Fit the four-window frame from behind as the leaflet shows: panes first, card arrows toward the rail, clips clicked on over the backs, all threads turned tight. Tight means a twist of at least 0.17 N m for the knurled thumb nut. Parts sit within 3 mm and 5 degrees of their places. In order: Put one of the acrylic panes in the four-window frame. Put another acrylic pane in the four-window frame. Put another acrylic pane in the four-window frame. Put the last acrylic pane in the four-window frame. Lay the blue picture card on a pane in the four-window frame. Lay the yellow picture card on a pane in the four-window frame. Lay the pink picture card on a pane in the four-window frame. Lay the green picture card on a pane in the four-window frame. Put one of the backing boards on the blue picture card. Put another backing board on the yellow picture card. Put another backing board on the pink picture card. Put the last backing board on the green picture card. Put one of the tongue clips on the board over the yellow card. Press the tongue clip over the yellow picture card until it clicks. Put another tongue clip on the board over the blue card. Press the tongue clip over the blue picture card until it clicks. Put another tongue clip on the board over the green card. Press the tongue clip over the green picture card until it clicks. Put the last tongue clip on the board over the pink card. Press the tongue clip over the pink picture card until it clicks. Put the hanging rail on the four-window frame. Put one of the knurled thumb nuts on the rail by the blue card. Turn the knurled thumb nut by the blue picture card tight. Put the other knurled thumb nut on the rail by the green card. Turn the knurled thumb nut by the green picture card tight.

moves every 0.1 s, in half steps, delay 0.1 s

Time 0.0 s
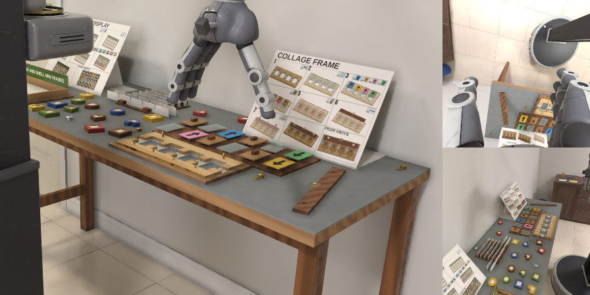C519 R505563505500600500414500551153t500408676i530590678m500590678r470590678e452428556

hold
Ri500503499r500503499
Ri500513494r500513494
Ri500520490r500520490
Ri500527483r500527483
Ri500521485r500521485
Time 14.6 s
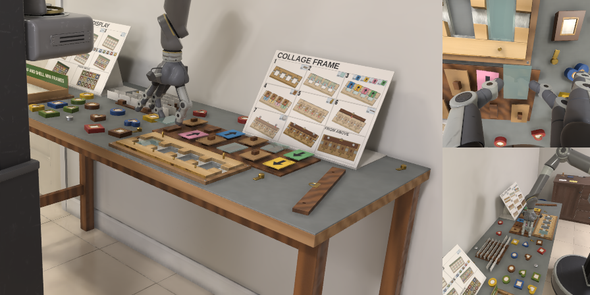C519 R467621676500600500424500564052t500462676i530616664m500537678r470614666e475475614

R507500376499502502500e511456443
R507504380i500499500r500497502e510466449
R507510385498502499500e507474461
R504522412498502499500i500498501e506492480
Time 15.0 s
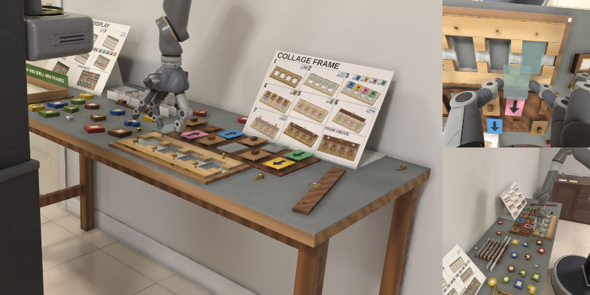C519 R468621648500600501424499565052t500462676i530616665m500537678r470612667e477465602

R501536453i500495504e506516505
R501536485e504524518
R501522498e503516513
Ri500500499e500506504
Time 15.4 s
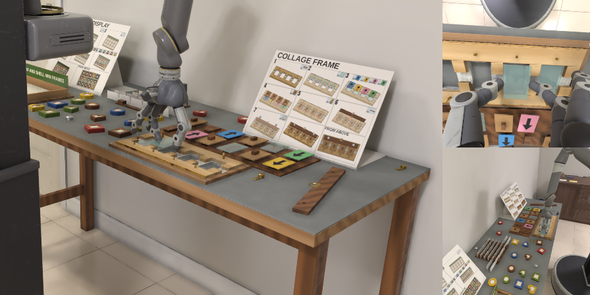C519 R469628636500600500425500566052t500462676i530611668m500537678r470610668e478466601

hold
Ri500500499
hold
hold
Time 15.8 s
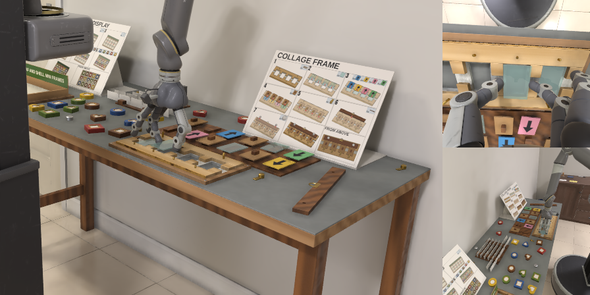C519 R469628636500600500425500566052t500462676i530610668m500537678r470610668e478467601

R500504500
R503508499500498500500
R503508499
R500506500
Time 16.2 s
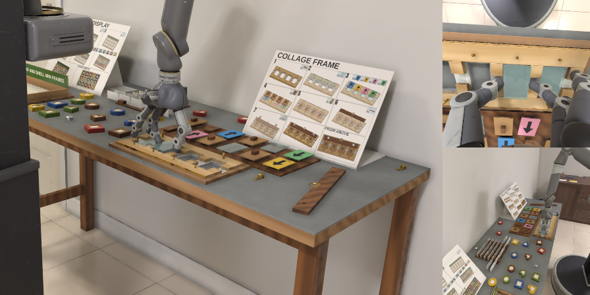C519 R469629636500600500424500565052t500462676i530610668m500537678r470610668e478468602

R500504500
hold
hold
hold
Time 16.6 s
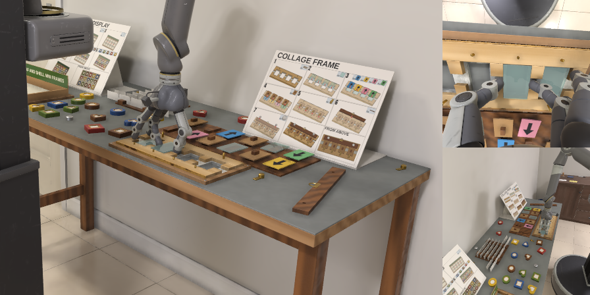C519 R469630636500600500424500565052t500462676i530610668m500537678r470610668e478468602

R500498500
hold
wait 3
R500502500
hold
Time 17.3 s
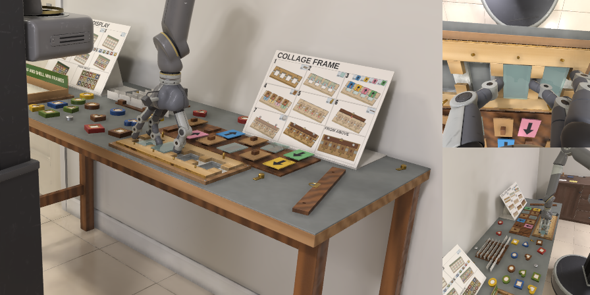C519 R469629636500600500424500565052t500462676i530610668m500537678r470610668e478468602

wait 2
R500500500t500502500m500498500
R500502500t500501500m500499500
Rt500498500m500501500
R500498500t500497500m500503500
Rt500497500m500503500
R500496500m500502500
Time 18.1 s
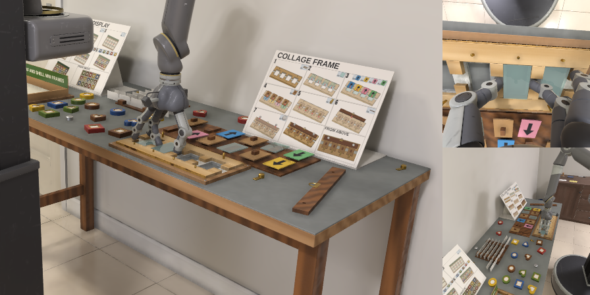C519 R469630636500600500424500565055t500460676i530610668m500538678r470610668e478468602

hold
Rt500498500i500507495r500507495
Rt500499500i500510493r500511492
Ri500509493r500511491
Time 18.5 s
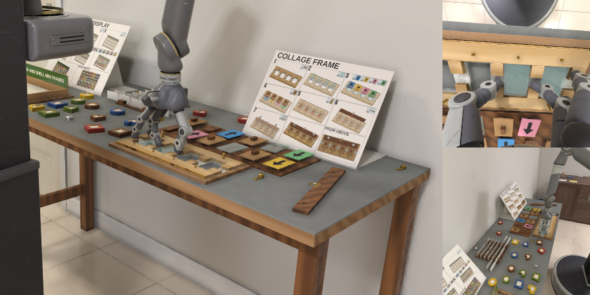C519 R469629636500600500424500565058t500458676i530613665m500540678r470613666e478468602

R500498500i500507495r500508494
R502482501i500505496r500505496
R508466502i500504497
R535460507500502500500r500501499
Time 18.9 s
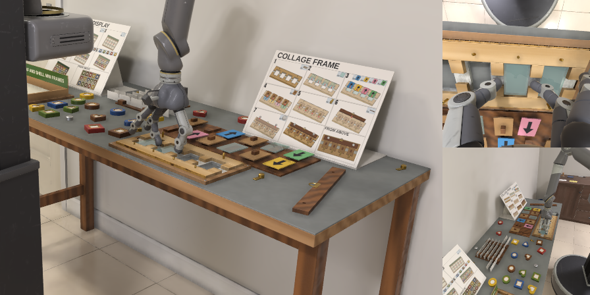C519 R470627636500600500424500565058t500458676i530623659m500540678r470624658e478465600

R565462513
R591478520499502502500
R605494522r500502498
R607500523500502500500r500503497
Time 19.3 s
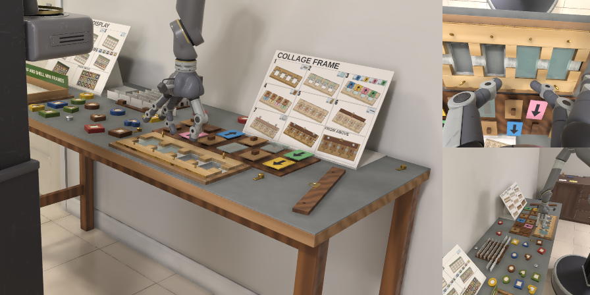C519 R485620639500600500425500566059t500458676i530624657m500540678r470622659e483467589

R609500524501504498500e532544469
R604502521e528546476
R592506518
R565514513r500504496
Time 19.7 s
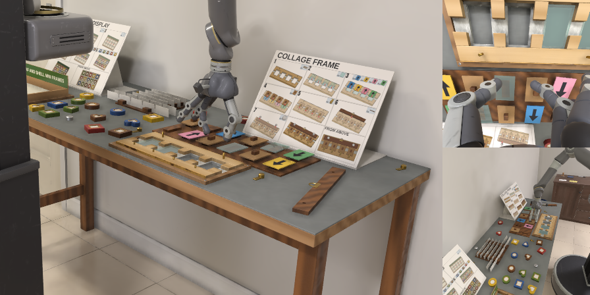C519 R506620643500600500427500568059t500458676i530624657m500540678r470622659e488474584

R534522508501502498500
R512518504
R504508502
hold
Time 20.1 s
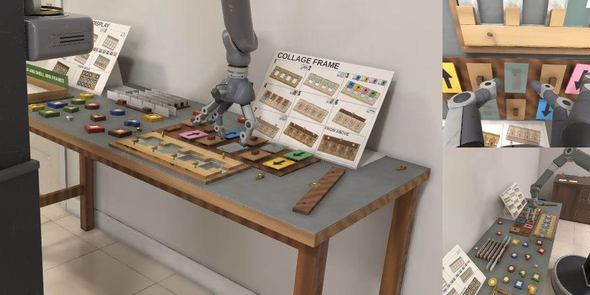C519 R516624645500600500427500569059t500458676i530624657m500540678r470622659e491481584

hold
hold
R500510500
R500522500
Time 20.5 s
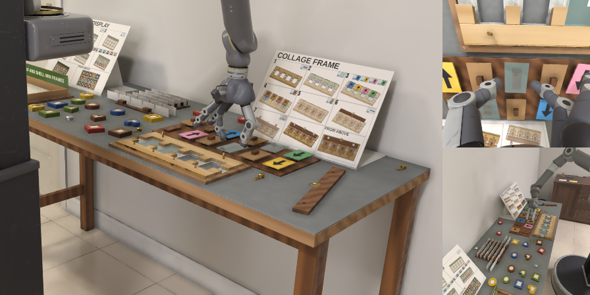C519 R516625645500600500427500568059t500458676i530624657m500540678r470622659e491482585

R500526500
R500524500
R500516500
R500508500
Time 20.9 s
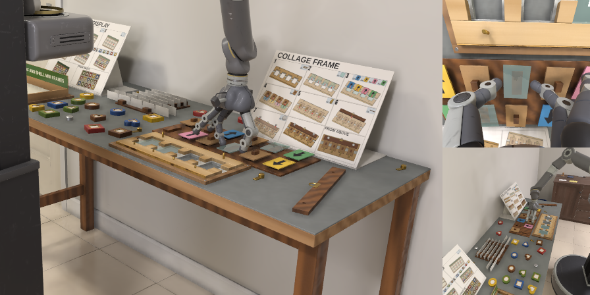C519 R516630645500600500427500568059t500458676i530624657m500540678r470622659e492485586

hold
hold
Rt500505500m500495500r500503498
hold
Rt500505500
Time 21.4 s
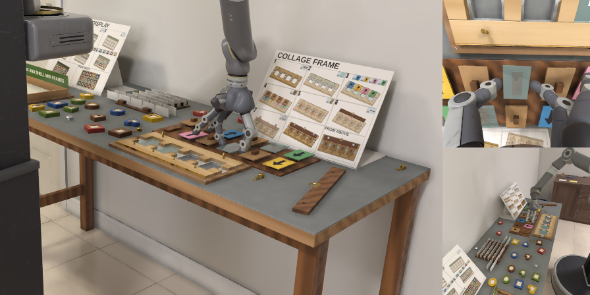C519 R516630645500600500427500568054t500460676i530624657m500537678r470624658e492486586

Rt500501500m500499500
Rt500503499i500498502m500495499r500498502
Ri500493506r500493506
R497490501t500504499i500493506
R498470499i500492506r500493506
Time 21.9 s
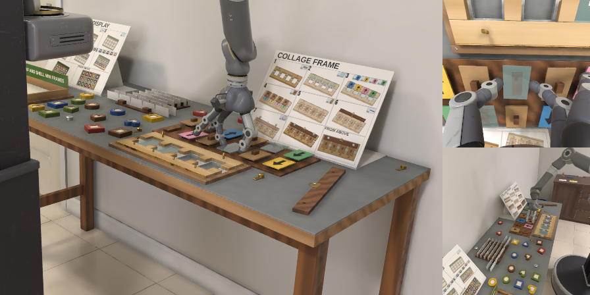C519 R516630645500600500427500568052t500461676i530619662m500536678r470619662e491485586

R480454486i500494505r500493505
R448454462499498502500i500494504r500495503
R422466442e481434470
R406486429500498500500i500499501r500497502e480438478
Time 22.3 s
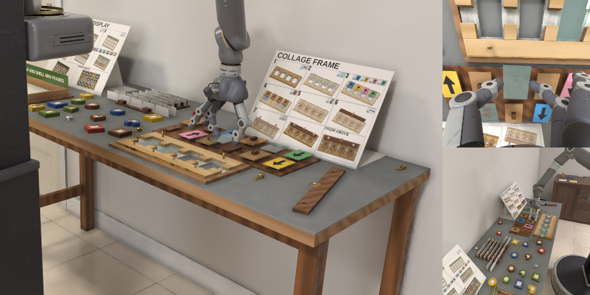C519 R508621640500600500427500568052t500461676i530612667m500536678r470612666e489476583

R403502426500496500500i500498501
R406510429
R426522447499498502500i500499500
R461536471i500499500
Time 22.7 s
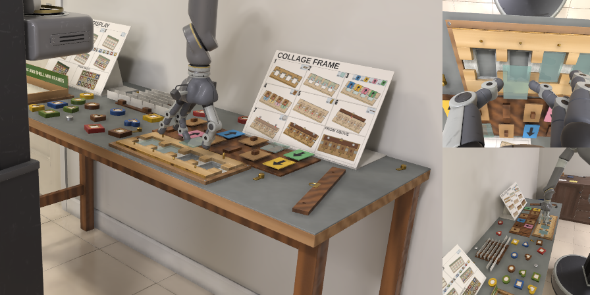C519 R486623624501600501425500566052t500461676i530610668m500536678r470610668e483463584

R489536490
R498520499
R498506499
hold
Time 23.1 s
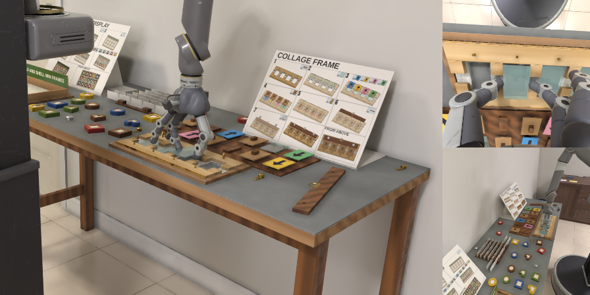C519 R484628622500600500425500566052t500461676i530608669m500536678r470610668e484466588

hold
R502500501
hold
R500502500
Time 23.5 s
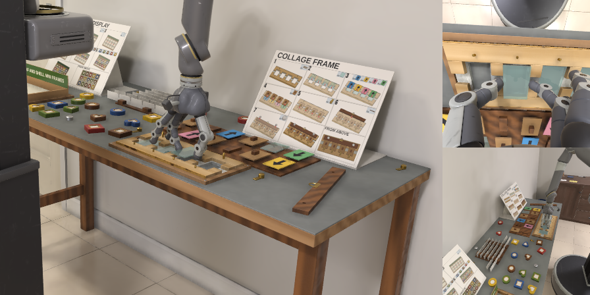C519 R484628622500600500425500566052t500461676i530608669m500536678r470610668e484466588

R500506500
R501508498
R501506498
R500504500
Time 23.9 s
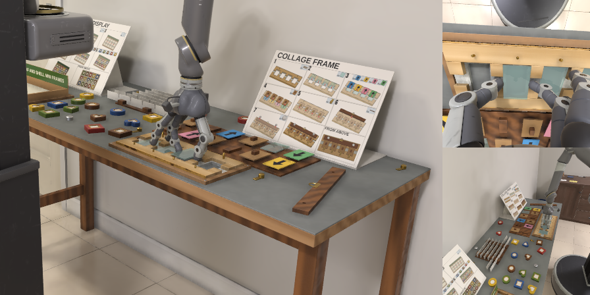C519 R484629622500600500425500566052t500461676i530608669m500536678r470610668e484467588

hold
R500502500
hold
hold
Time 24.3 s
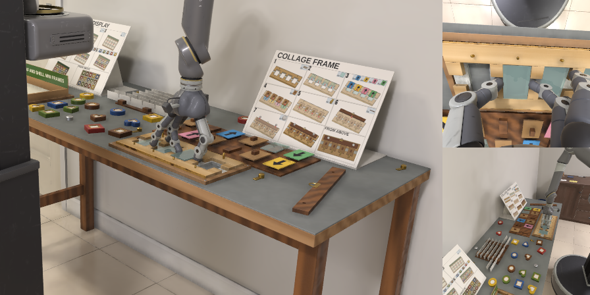C519 R484630622500600500425500566052t500461676i530608669m500536678r470610668e484467588

hold
R499500502t500502500m500498500
R499502502t500499500m500499500
R500500500t500498500m500501500
Rt500497500m500503500
R500498500
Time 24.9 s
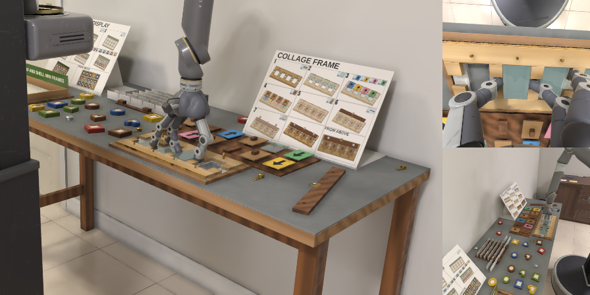C519 R484630622500600500425500566053t500460676i530608669m500537678r470610668e484468589

R500498500i500504498r500503498
R500498500i500510494r500509494
Rt500499500i500511492r500511492
Ri500509493r500509493
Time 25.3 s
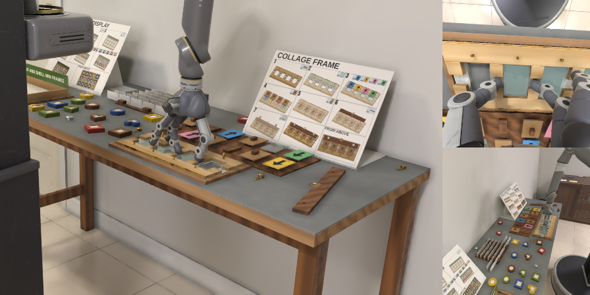C519 R484629622500600500425500566058t500459676i530617664m500539678r470617664e484467588

Ri500505496r500505495
R500496500i500503497r500505496
R500480500i500504496r500504496
R505462503500508500500e495476470
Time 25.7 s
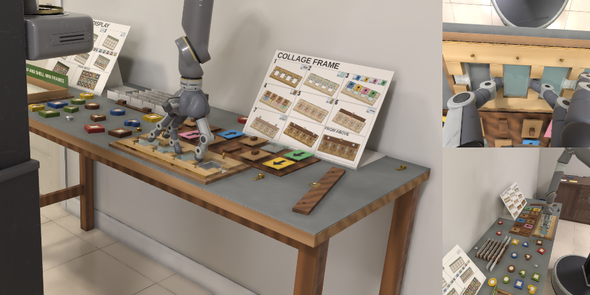C519 R484629622500600500425500566058t500458676i530621660m500539678r470621661e484467588

R528458512500538500500r500505496
R549466523500568500500r500503497
R565480531500586500500r500503497
R568494535499596502500r500501499
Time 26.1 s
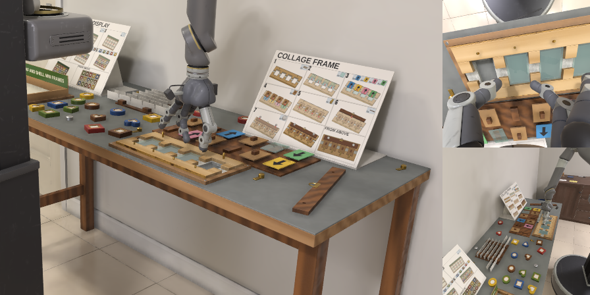C519 R490621625501600500446500584058t500458676i530624657m500539678r470624658e483463583

R570500534500598500500e513526505
R571502532500598500500e511526510
R571500532500598500500e507524517
R569500535501596498500e504522522
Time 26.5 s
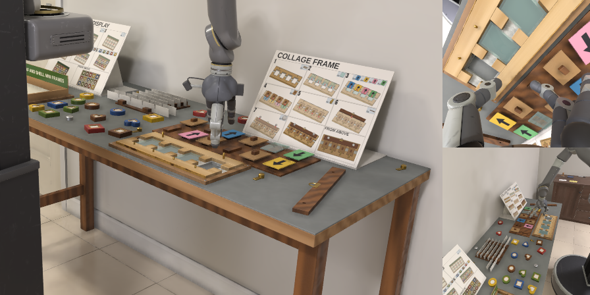C519 R508620633499600499528501596058t500458676i530624657m500539678r470625657e486469585

R569500535501596498500
R571500532501598498500
R572500535501598498500
R570500534501598498500
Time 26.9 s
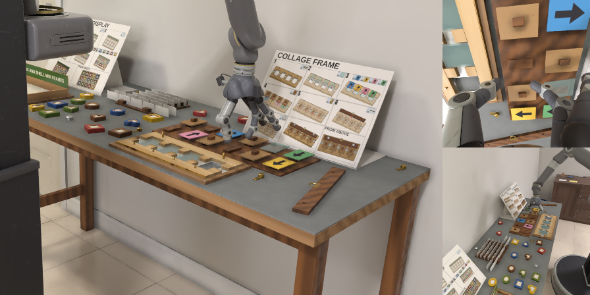C519 R522620639500600500581501558058t500458676i530624657m500539678r470625657e486474590

R570500534501596498500
R569500533501596498500e503544533
R567500532500592500500
R561504529501584498500
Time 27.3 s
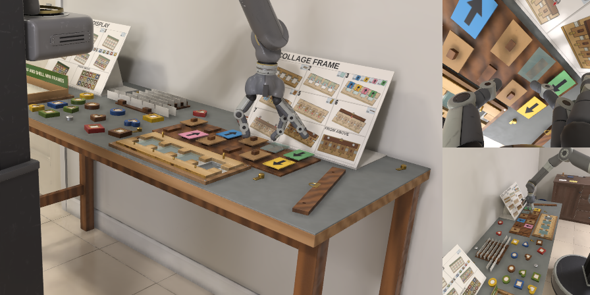C519 R539620647499600500597501477058t500458676i530624657m500539678r470625657e487485600

R544514520499560497500
R525522513499534497500
R511518505501516498500
R504508502
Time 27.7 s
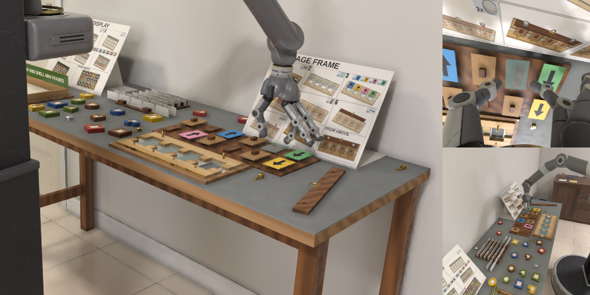C519 R547623651499600499581500442058t500458676i530624657m500539678r470625657e487493604

R501502498
hold
hold
hold
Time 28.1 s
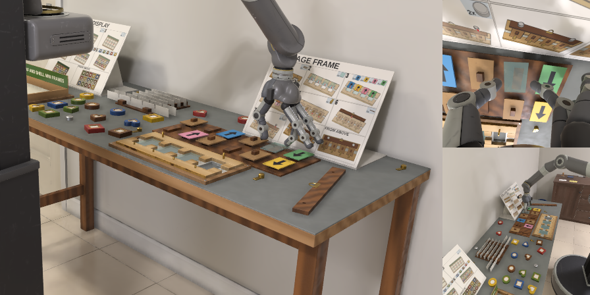C519 R548624651500600500580500440058t500458676i530624657m500539678r470625657e487494604

R499510502
R499522502
R499526502500498500500
R500522500
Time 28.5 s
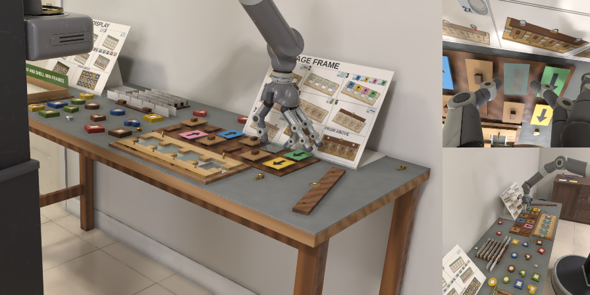C519 R548628652500600500580500441058t500458676i530624657m500539678r470625657e487497605

R498516499
R500508500
R502502501
hold
Rm500501501
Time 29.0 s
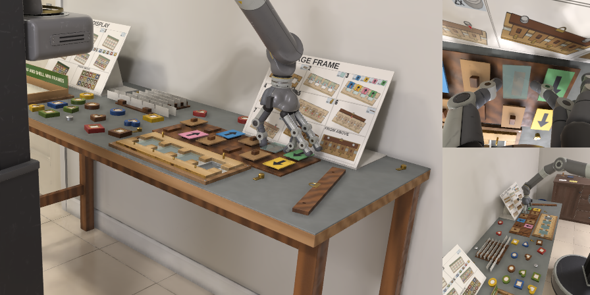C519 R548630652500600500581500441058t500458676i530624657m500539678r470625657e487499605

Rm500502501
Rt500504500m500497501
Rt500505500m500496500
Rm500495500
Rt500501500m500499500
Rt500502499i500497503m500495499r500497503
Ri500494505r500493506
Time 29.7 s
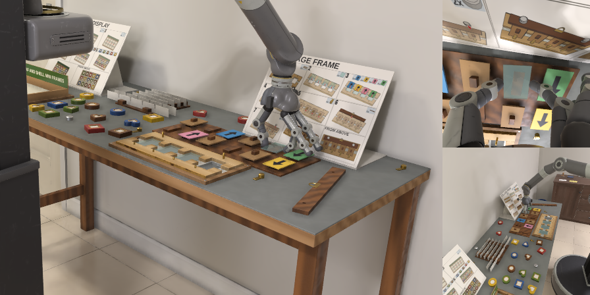C519 R548630652500600500581500441053t500461676i530624657m500538678r470625657e487499605

R499498502t500503499i500493506m500494499
R498480499t500503500i500492506r500495504
R494462495i500492506m500496500r500495504
R472454472500502500500i500493505r500495504
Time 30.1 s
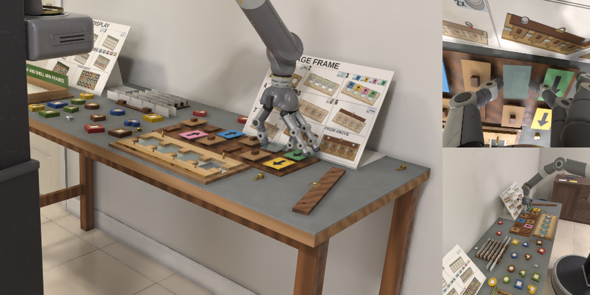C519 R548627652500600500581500441052t500461676i530616664m500536678r470618663e487494604

R445458449500504500500
R427472431500504500500e490408461
R415490421499504502500i500498501m500495499
R410500416499506502500
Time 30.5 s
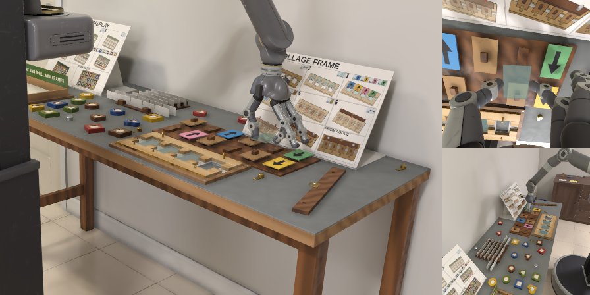C519 R537620642501600500579499439052t500462676i530611668m500537678r470613666e485479599

R408500417
R408500417499504502500
R410502416499506502500
R414508418499506502500
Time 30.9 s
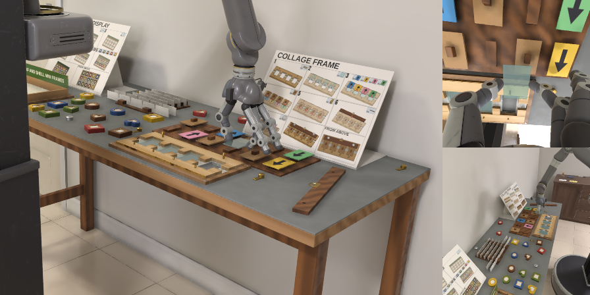C519 R514620621501600501577500436052t500462676i530609669m500536678r470613666e479462593

R420514428
R448528453499502502500
R479538480
R496530495
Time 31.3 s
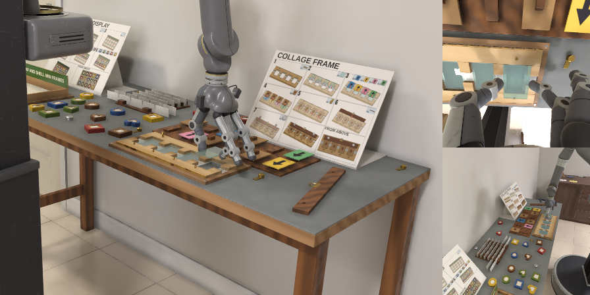C519 R501623609501600501575500434052t500462676i530609668m500536678r470613666e478460592

R500514500
hold
hold
R500500500
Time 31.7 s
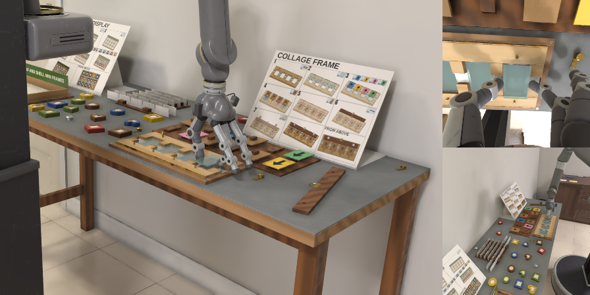C519 R500628608500600500575500434052t500462676i530609668m500536678r470613666e480463593

hold
hold
R499504502
R499508502
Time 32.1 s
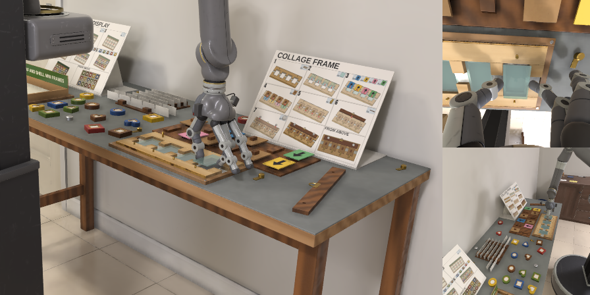C519 R500628608500600500575500434052t500462676i530609668m500536678r470613666e480463594

R499508502
R500504500
R498502499
R500502500
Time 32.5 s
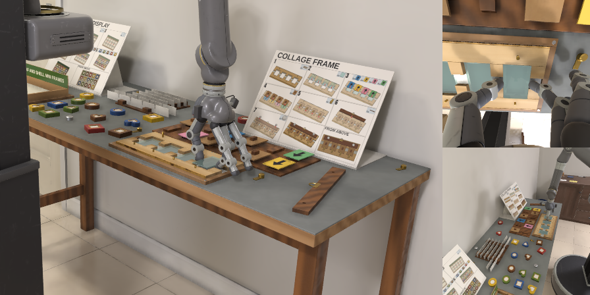C519 R500629609500600500575500434052t500462676i530609668m500536678r470613666e480464594

R500502500
hold
hold
Rt500502500m500497500
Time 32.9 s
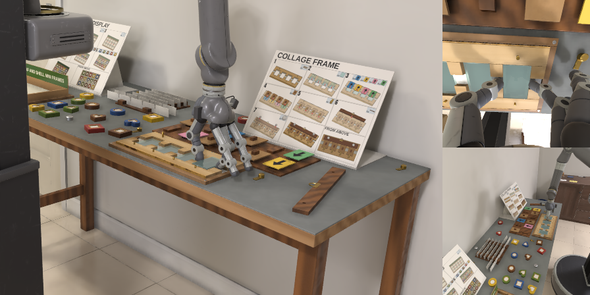C519 R500630609500600500575500434052t500462676i530609668m500536678r470613666e480465594

R500502500t500501500m500499500
Rt500499500m500501500
R500498500t500497500m500503500
Rt500497500m500503500
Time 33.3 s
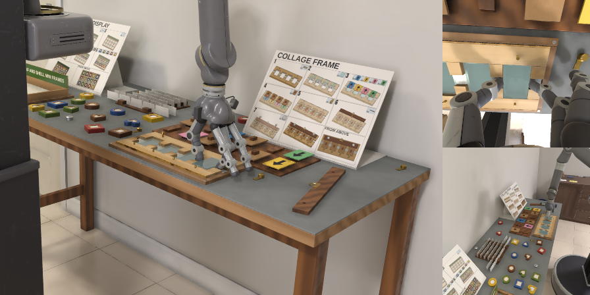C519 R500630609500600500575500434053t500461676i530609668m500537678r470613666e480465595

R500498500i500502499r500501499
R500498500i500508494r500506495
Rt500499500i500511492r500509493
Ri500511492r500509493
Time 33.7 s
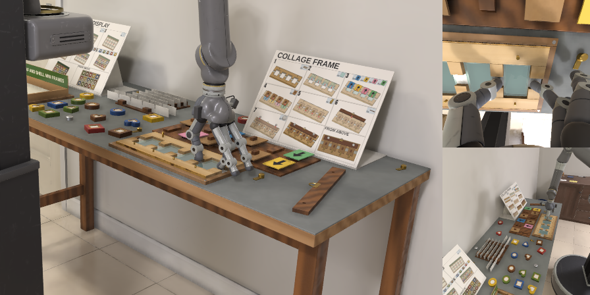C519 R500629609500600500575500434058t500459676i530614665m500539678r470616664e480464594

Ri500508494
R500496500r500502498
R499478502i500502498r500501499
R502458510r500502498
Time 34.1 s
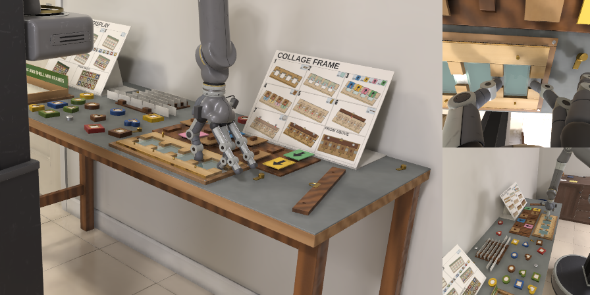C519 R500629609500600500575500434058t500458676i530623658m500540678r470623659e480464594

R509458547e481474502
R518468588
R524484616499502502500r500503497
R525496627
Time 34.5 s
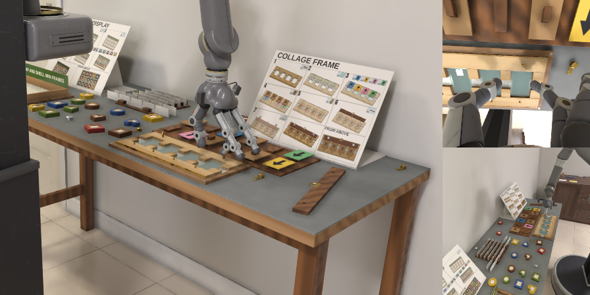C519 R502621618500600500575500434058t500458676i530625657m500540678r470622659e476459596

R526500625
R526500625r500504496
R524500625501502498500e491544554
R524500625e492550552
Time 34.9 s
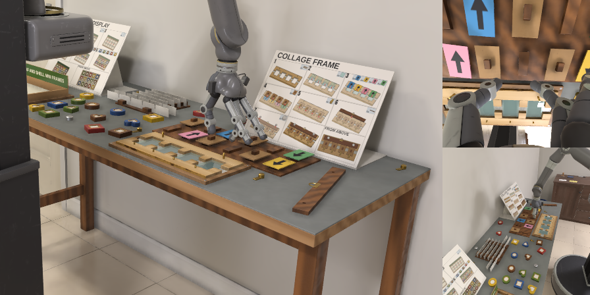C519 R508620646499600500574500433058t500458676i530625657m500540678r470622660e474467609

R524500620e491556554
R522504610501502498500e490560551
R518514579
R510524546
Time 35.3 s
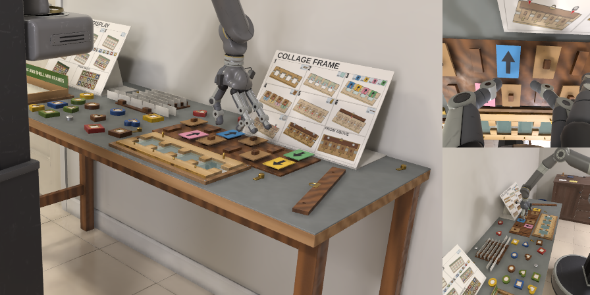C519 R514620673500600499573500432058t500458676i530625657m500540678r470622659e472479620

R506518519
R503508504
hold
hold
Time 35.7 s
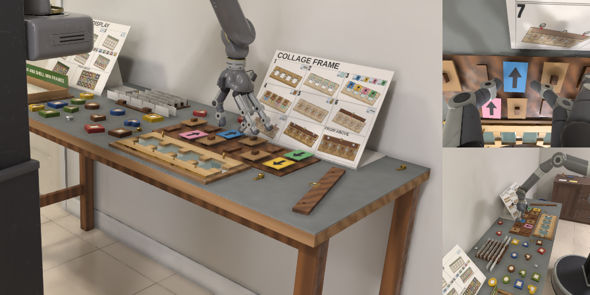C519 R515624679500600500573500432058t500458676i530625657m500540678r470622659e471486624

hold
R499510502
R498522504
R500526504
